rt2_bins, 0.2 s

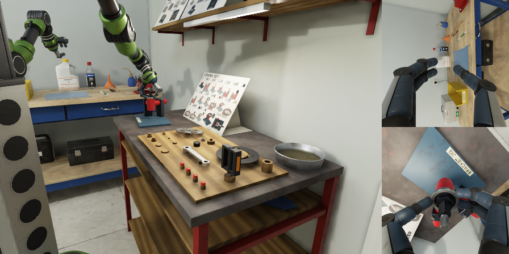R 668 -92 980, 0 0 -100, 9 100 0, 39, tips 0 -30 128, 12 25 130, -12 27 130. L 610 414 1241, 90 33 -30, -29 -10 -95, 30, tips 0 24 145, 12 -23 146, -12 -23 146. Base. Camera -504 -705 1223, 91 29 -30, 31 -95 1

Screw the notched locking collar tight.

0 128 128 129 128 128 128 177 128 121 130 128 132 129 128 133 130 128 128 128 128 128 128 194 128 128 128 128 128 128 128 128 128 128 128 128
